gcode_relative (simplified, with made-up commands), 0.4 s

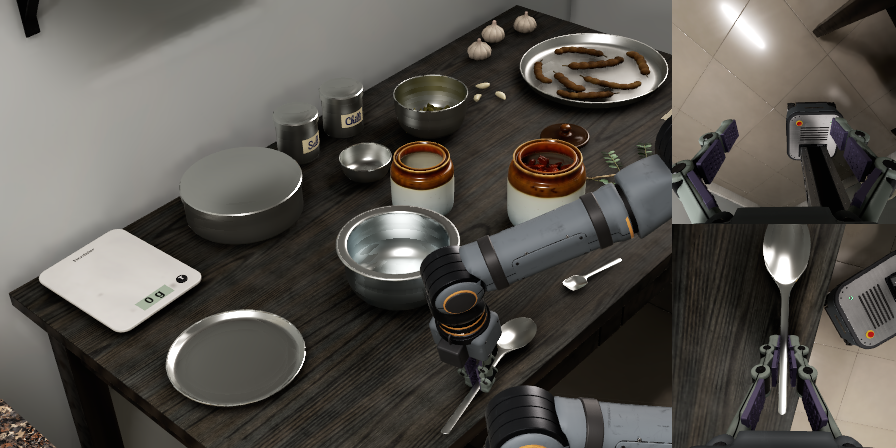R 531 -188 782, -17 -26 -95, -84 55 0, 9. L 532 217 875, 0 0 -100, 0 -100 0, 106. Camera 648 910 1846, 4 -81 -59, -100 0 -7

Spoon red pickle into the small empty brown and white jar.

T1 G91 G1 X-3.6 Y-33.1 Z38.8 A7.1 B2.0 C-0.4 S0.0
